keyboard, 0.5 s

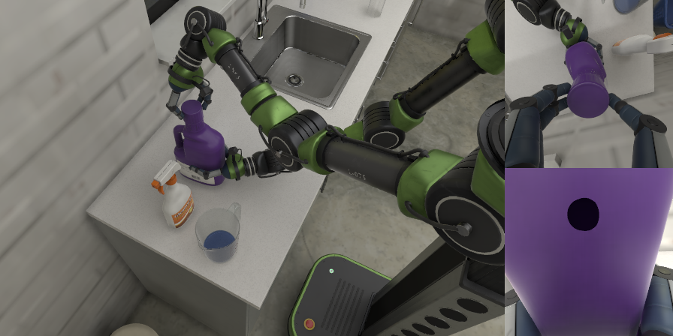R -143 945 682, -93 4 37, 37 0 93, 84, tips 0 -51 144, 12 50 146, -12 50 147. L -150 730 684, 0 100 0, -77 0 -64, 48, tips 0 33 145, 12 -33 146, -12 -32 146. Camera 1952, 2 83 56, 100 -2 0

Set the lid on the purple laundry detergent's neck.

R> x15 L> d1 f11 x15
